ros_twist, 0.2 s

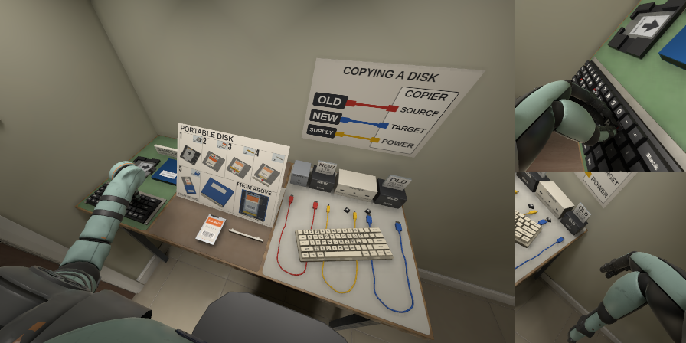R 299 -479 243, 0 0 -100, 100 0 0, 81, tips 13 -10 103, 18 89 104, 3 90 105. L 344 627 40, 0 0 -100, 0 -100 0, 11, tips 13 -26 105, 20 -50 106, 5 -50 105. Base. Head 19 43. Camera 106 26 628, 64 23 -73, 32 -95 -2

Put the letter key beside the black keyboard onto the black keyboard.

right_twist: {linear: {x: 0.000, y: 0.000, z: 0.000}, angular: {x: 0.00, y: 0.00, z: 0.00}}
right_gripper: {position: 0.081}
right_thumb: {thumb_x: 0.000, thumb_y: 0.000, thumb_z: 0.000}
right_index: {index_x: 0.000, index_y: 0.000, index_z: 0.000}
right_middle: {middle_x: 0.000, middle_y: 0.000, middle_z: 0.000}
left_twist: {linear: {x: 0.000, y: -0.001, z: -0.011}, angular: {x: 0.00, y: 0.00, z: 0.00}}
left_gripper: {position: 0.000}
left_thumb: {thumb_x: -0.005, thumb_y: 0.003, thumb_z: 0.000}
left_index: {index_x: 0.000, index_y: 0.000, index_z: 0.000}
left_middle: {middle_x: 0.000, middle_y: 0.000, middle_z: 0.000}
cmd_vel: {linear: {x: 0.000, y: 0.000}, angular: {z: 0.00}}
head: {pan: 0.00, tilt: 0.00}
